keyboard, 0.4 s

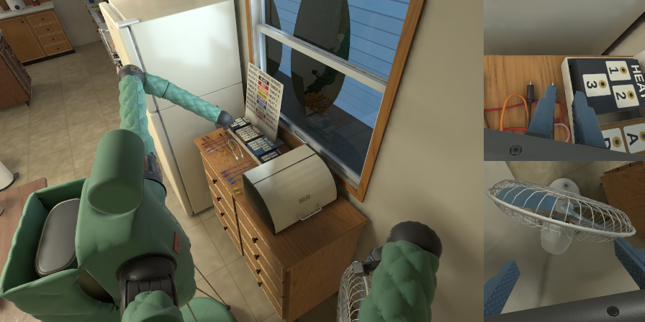R 271 713 281, 0 100 0, -29 0 96, 110. L -201 1045 1459, -6 71 70, 98 -11 18, 20. Base. Camera 1142, -6 68 73, 100 9 0

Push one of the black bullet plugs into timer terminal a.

R> w1 L> a4 f49 w15 k1 x3
